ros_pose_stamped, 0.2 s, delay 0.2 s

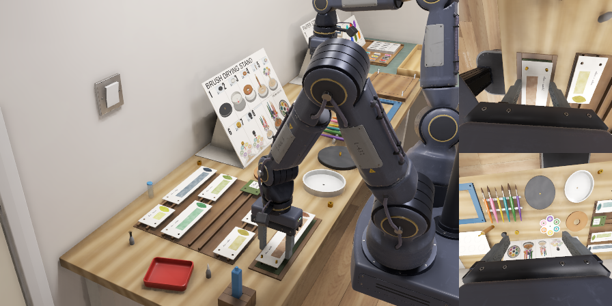R 440 -335 270, 0 0 -100, 0 100 0, 110. L 321 235 31, 0 0 -100, 100 -2 0, 57. Camera -48 1055 790, 45 -75 -48, -86 -51 -2
right_pose: {position: {x: 0.4405, y: -0.3350, z: 0.2702}, orientation: {x: 0.000, y: -1.000, z: 0.000, w: 0.001}}
right_gripper: {position: 0.1100}
left_pose: {position: {x: 0.3210, y: 0.2346, z: 0.0314}, orientation: {x: -0.713, y: -0.701, z: 0.001, w: 0.001}}
left_gripper: {position: 0.0570}

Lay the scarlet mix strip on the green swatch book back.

right_pose: {position: {x: 0.4405, y: -0.3350, z: 0.2703}, orientation: {x: 0.000, y: -1.000, z: 0.001, w: 0.002}}
left_pose: {position: {x: 0.3206, y: 0.2353, z: 0.0156}, orientation: {x: -0.713, y: -0.702, z: -0.002, w: -0.001}}
left_gripper: {position: 0.0710}
